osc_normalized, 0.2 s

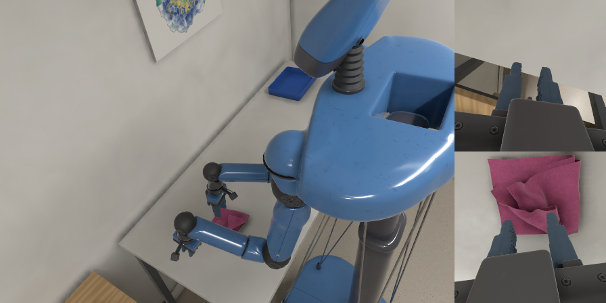R 490 107 913, -1 8 -100, 17 -98 -8, 40. L 480 335 936, 23 0 -97, -97 0 -23, 23. Base. Camera -194 735 2086, 50 -54 -68, -82 -55 -16

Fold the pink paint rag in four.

[-0.001, 0.000, 0.003, 0.000, 0.000, 0.000, 0.14, 0.000, 0.000, 0.000, 0.000, 0.000, 0.000, 0.51, 0.000, 0.000, 0.000]
